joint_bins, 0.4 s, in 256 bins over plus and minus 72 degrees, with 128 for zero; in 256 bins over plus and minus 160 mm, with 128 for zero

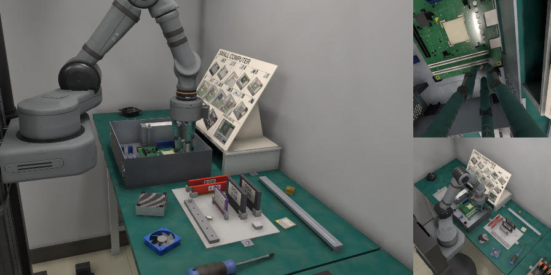R joints -58 66 29 127 -8 28 48, 439 90 36, 0 -1 -100, 88 47 0, 24. Torso joints 718. Base. Camera 102 -867 491, 37 86 -35, 93 -37 5

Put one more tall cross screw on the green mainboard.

128 128 130 128 129 126 129 47 128 128 128 128
